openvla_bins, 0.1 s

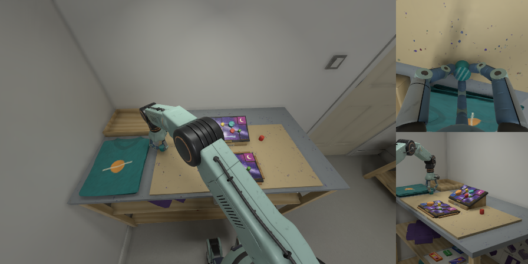R -212 83 776, 0 68 74, -18 73 -66, 32, tips 0 -23 146, 21 12 146, -22 12 147. Base. Camera 678, 0 -68 -74

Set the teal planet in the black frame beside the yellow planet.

144 126 119 128 145 147 31 128 128 128 128 128 128 128 128 128 128 128 128
